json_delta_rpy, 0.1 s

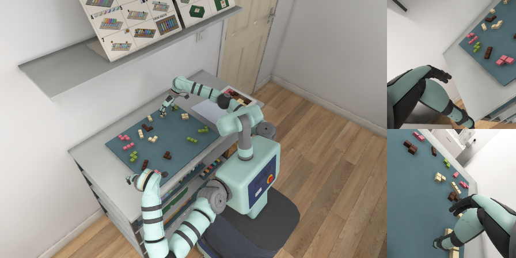R 690 -63 72, 0 1 -100, 18 98 1, 61, tips 13 2 105, 18 76 106, 3 76 105. L 338 420 196, 0 0 -100, -100 -10 0, 81, tips 13 10 103, 18 -89 104, 3 -90 105. Base. Camera -158 653 1134, 45 -50 -74, -73 -69 3

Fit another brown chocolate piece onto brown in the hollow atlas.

{"right": {"position": {"x": -3.4, "y": 5.1, "z": -5.1}, "rotation": {"roll": -0.3, "pitch": 0.4, "yaw": 1.1}}}
